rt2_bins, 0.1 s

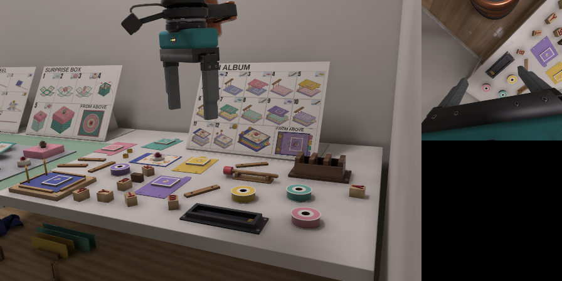R 570 -166 240, 0 0 -100, 0 100 0, 110. Base. Camera 280 -690 345, 51 82 -27, 84 -54 -5

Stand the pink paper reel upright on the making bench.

0 131 127 126 127 131 130 7 128 128 128
